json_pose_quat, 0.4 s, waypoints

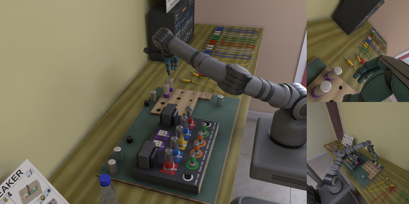R 559 -117 167, 0 0 -100, -6 -100 0, 35, tips 13 16 105, 18 63 106, 3 63 106. Base. Camera 194 988 781, 32 -77 -55, -94 -35 -5
{"arm": {"position": [0.559, -0.117, 0.167], "rotation": [0.001, -1.000, 0.029, 0.001], "gripper": 0.035, "thumb": [0.013, 0.016, 0.105], "index": [0.018, 0.063, 0.106], "middle": [0.003, 0.063, 0.106]}, "base": [0.000, 0.000, 0.000]}

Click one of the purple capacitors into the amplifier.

{"arm": {"position": [0.588, -0.178, 0.112], "rotation": [-0.003, -0.997, 0.083, -0.001], "index": [0.018, 0.064, 0.106], "middle": [0.003, 0.064, 0.106]}}
